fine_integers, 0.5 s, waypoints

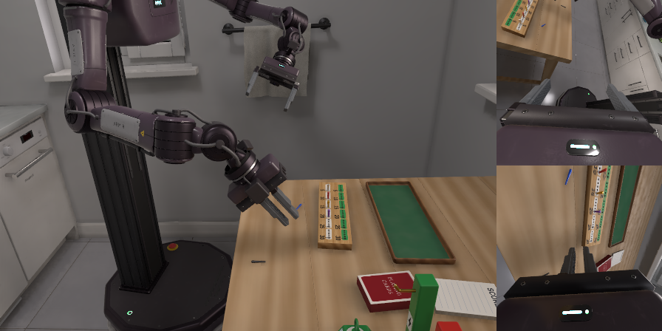R 523 -397 64, 61 10 -79, 77 19 61, 15. L 402 41 173, -24 -75 -62, -91 -5 40, 110. Camera 619 -1030 489, -23 87 -44, 97 23 -6
52274,-39675,6441,16290,20493,6619,1453,40208,4084,17330,17839,-14066,3860,11000

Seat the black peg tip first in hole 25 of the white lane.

48951,-43850,5766,8037,23174,4701,1453,40197,4063,17302,17837,-14071,3867,11000
